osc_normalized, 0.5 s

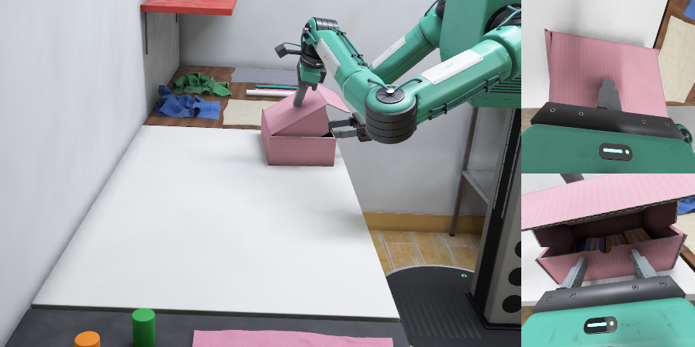R 463 0 62, 98 7 -17, 7 -100 0, 80. L 567 36 149, 21 -27 -94, 1 -96 28, 0. Base. Camera 688 1598 570, -2 -93 -38, -100 0 4

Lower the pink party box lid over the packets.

[0.046, 0.022, 0.001, -0.006, -0.011, -0.044, -0.45, 0.000, 0.000, 0.000, 0.000, 0.000, 0.000, 0.99, 0.000, 0.000, 0.000]
